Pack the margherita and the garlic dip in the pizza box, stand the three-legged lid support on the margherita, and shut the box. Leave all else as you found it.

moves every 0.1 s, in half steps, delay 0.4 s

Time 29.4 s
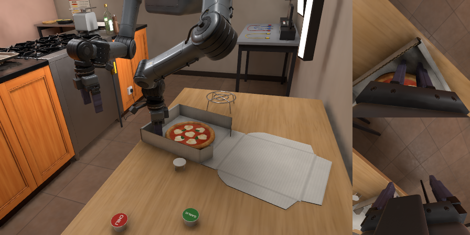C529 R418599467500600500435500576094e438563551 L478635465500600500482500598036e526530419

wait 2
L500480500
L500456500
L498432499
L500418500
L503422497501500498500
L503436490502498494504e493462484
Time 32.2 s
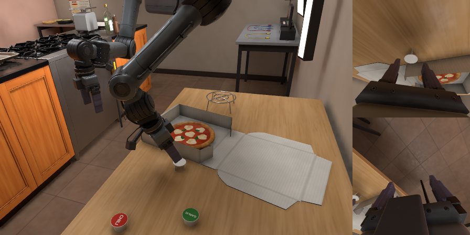C529 R418599466500600500435500576094e438563551 L495621416538591518457500590057e520506411

L521540509
L522544511
L519540508
L513530506
L509516502
hold
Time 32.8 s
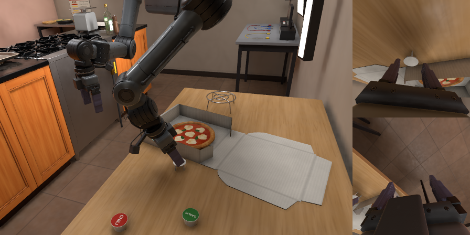C529 R418599467500600500435500576094e438563551 L498627417538591518457500590057e520509412

L500500500
hold
hold
hold
L501500498500500500497
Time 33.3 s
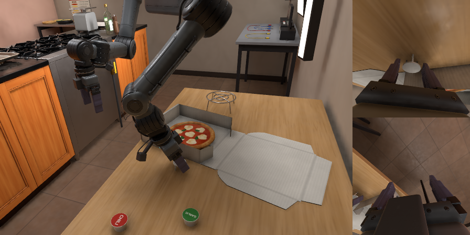C529 R418599467500600500435500576094e438563551 L501633418538591518457500590057e520513413

hold
hold
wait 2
L500500500500500500497
hold
L500500500500500500497
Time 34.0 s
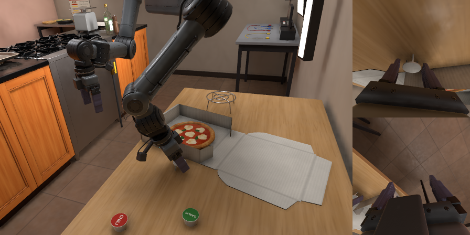C529 R418599467500600500435500576094e438563551 L501633418538591518457500590055e520513413

hold
L500500500500500500497
hold
L500500500500500500497
hold
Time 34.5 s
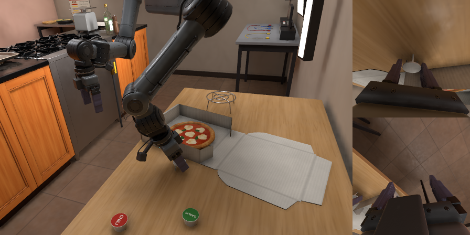C529 R418599467500600500435500576094e438563551 L501633418538591518457500590048e520513413

L500500500500500500497
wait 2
L500492500500500500497
L500480500
L500464500
L500448500
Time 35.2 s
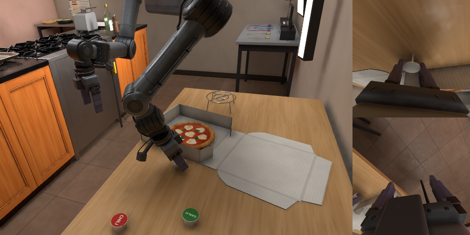C529 R418599466500600500435500576094e438563551 L501633418538591518457500590041e520513413

L501438498
L500434500
L500444500
L500458500e512472495
L502476501e505480497
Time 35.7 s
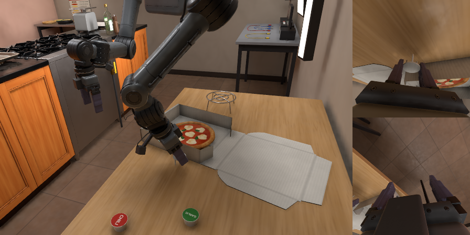C529 R418599467500600500435500576094e438563551 L501626418538591518457500590041e524509411

L502490501
hold
hold
hold
L499482504500494500500
